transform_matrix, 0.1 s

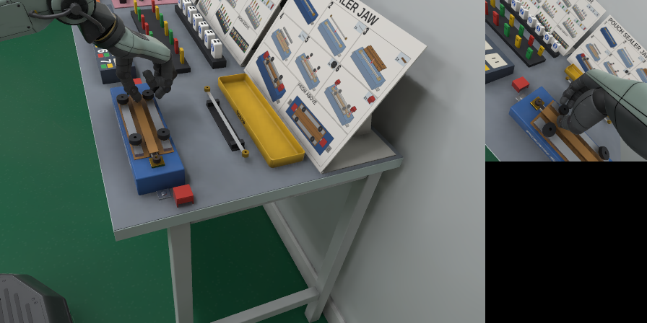R 601 25 877, 0 1 -100, 99 11 0, 26, tips 19 34 148, 31 79 150, 8 79 150, -14 48 79. Base. Camera 375 -690 1361, 42 61 -68, 86 -51 7
matrix: -0.106 0.994 -0.003 0.601 0.994 0.106 0.006 0.025 0.006 -0.002 -1.000 0.877; gripper: 0.026; thumb: 0.019 0.034 0.148; index: 0.031 0.079 0.150; middle: 0.008 0.079 0.150; ring: -0.014 0.048 0.079
base: 0.000 0.000 0.000

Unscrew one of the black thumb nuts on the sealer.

matrix: 0.112 0.994 0.001 0.602 0.994 -0.112 -0.002 0.026 -0.002 0.001 -1.000 0.876; middle: 0.009 0.080 0.150
